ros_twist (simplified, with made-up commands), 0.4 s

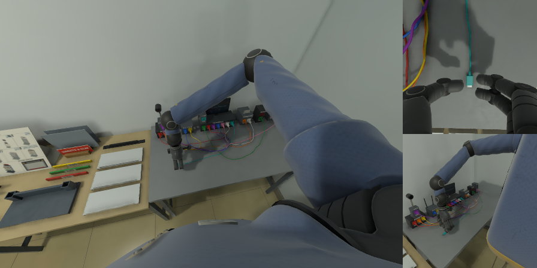R 572 37 825, 0 3 -100, -100 3 0, 22, tips 0 -23 158, 15 21 160, -15 22 160. Base. Head -12 50. Camera 133 -20 1612, 62 -13 -77, -21 -98 0

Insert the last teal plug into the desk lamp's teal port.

twist: {linear: {x: 0.002, y: 0.000, z: -0.088}, angular: {x: 0.07, y: -0.09, z: 0.10}}
gripper: {position: 0.015}
thumb: {thumb_x: 0.000, thumb_y: 0.011, thumb_z: 0.000}
index: {index_x: 0.000, index_y: -0.011, index_z: 0.000}
middle: {middle_x: 0.000, middle_y: -0.013, middle_z: -0.001}
cmd_vel: {linear: {x: 0.000, y: 0.000}, angular: {z: 0.000}}
head: {pan: 0.00, tilt: 0.00}
